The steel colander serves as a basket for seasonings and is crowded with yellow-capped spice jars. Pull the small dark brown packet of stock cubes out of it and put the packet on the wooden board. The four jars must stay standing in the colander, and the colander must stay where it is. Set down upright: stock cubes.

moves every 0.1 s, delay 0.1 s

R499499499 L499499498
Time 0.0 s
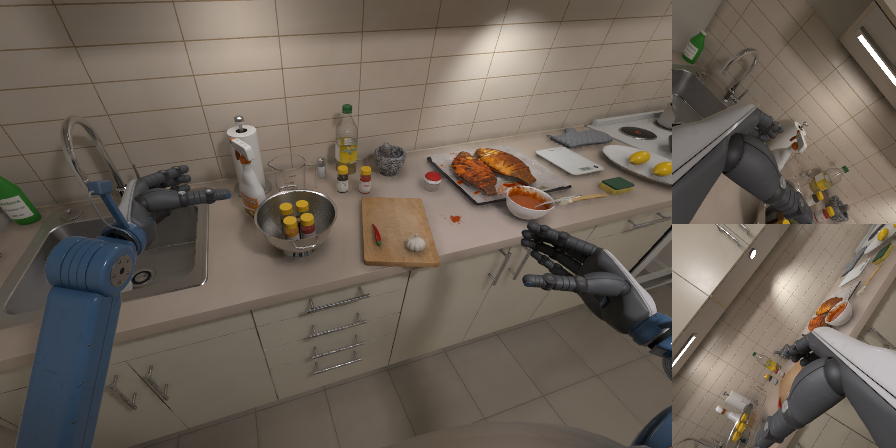C540 R602615360411500546546501589136t521485675i530648677m506649678r482650673l460647646e608656208 L426594393563516576578494437136t521515675i530352677m506351678r482350673l460353646e394661248

hold
Ri501500500m501500500r500485502l500497502
R500498498i503500500m502500500r501441491l502469509
Ri503500500m503500500r502417458l509424494
Rr503431425l510415454
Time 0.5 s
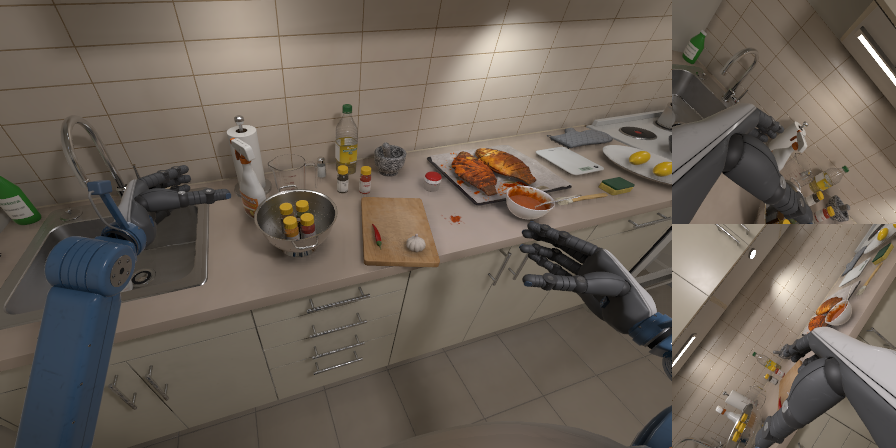C540 R602615360411500546546501589136t521485675i532648677m507649678r483606670l462625654e608656208 L426594393563517576578494437136t521515675i530352677m506351678r482350673l460353646e394661248

Rr502470436l506447436
Rr501495467l501487453
Rr501500492l500501479
Ri501498501r501500497l501501493
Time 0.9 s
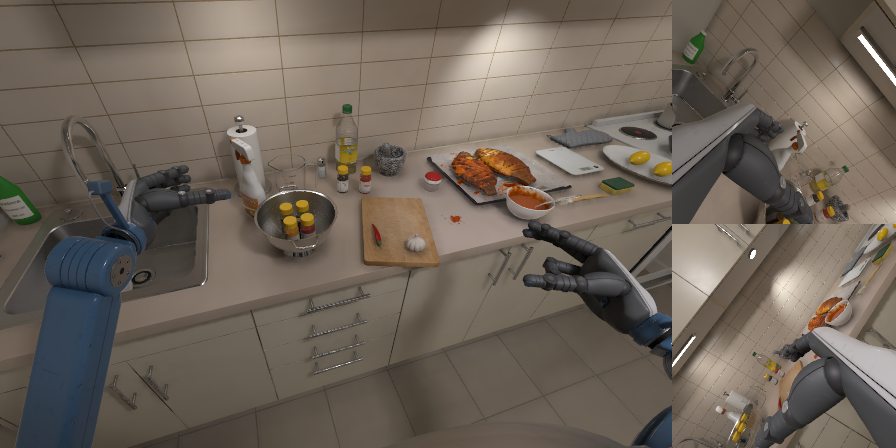C540 R602614360411500546546501589136t521484675i533648677m509649678r485557596l469555591e608656208 L426594393563517576578494437136t521515675i530352677m506351678r482350673l460353646e394661248

R496498500502499498500t500504501i501493501m500496500l501501495
R491498503503498496500t500507502i500490501m500493500
R482496508506496492500t500509501i500490500m500490500 L499499499
R472494513511493488500t500510501i500491500m500490500
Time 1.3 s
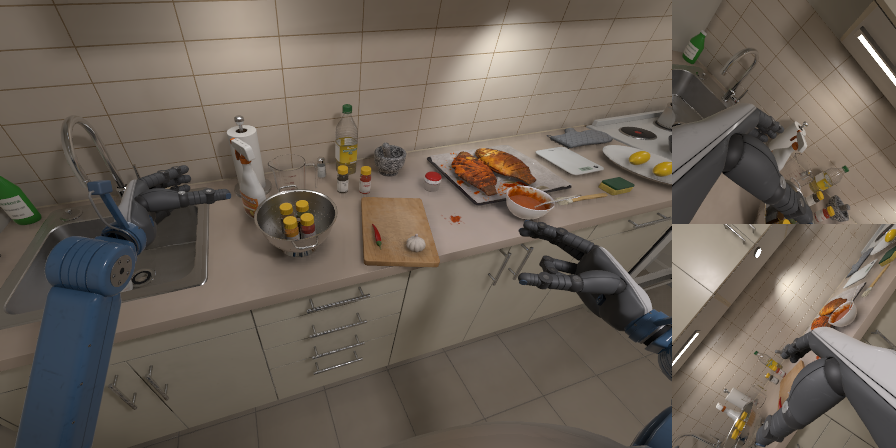C540 R599614361410503544544496590131t521489677i534639678m509644678r486557594l470556585e608656209 L426594393563517576578494437136t521515675i530352677m506351678r482350673l460353646e394661248

R461493519515490483500t500511500i500496500m500489500
R454491523517488479500t500509500i500496500m500495500
R450490524519487477500t500502500i500496500m500495500
R448489524520487476500t500502500m500496500
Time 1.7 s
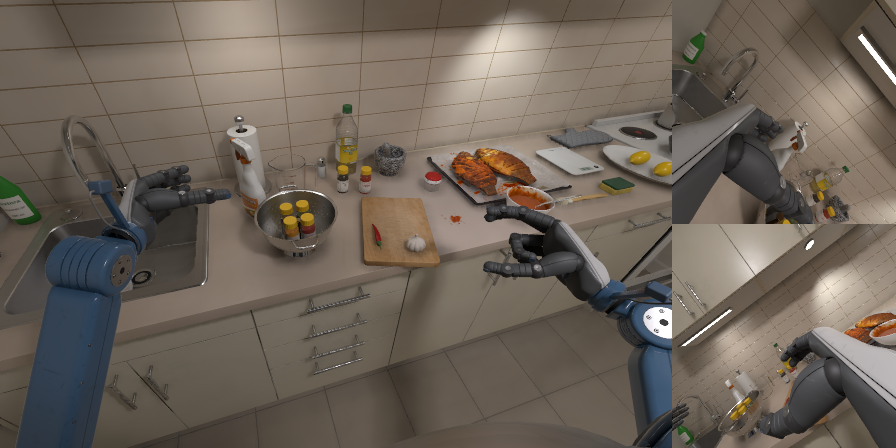C540 R582612370407519531524466591109t522502677i534632678m509633678r486557594l470556585e610661224 L426594393563517576578494437136t521515675i530352677m506351678r482350673l460353646e394661248

R447489524520488476500t500503500i500499500m500497500r500500499
R447490524519488476500t500514501i500496501m500494500r500500496l501500497
R446490523519487477500t500499500i500499500m500499500r499500500l501500500
R446489523520487477500t500500499i500499500m500498500
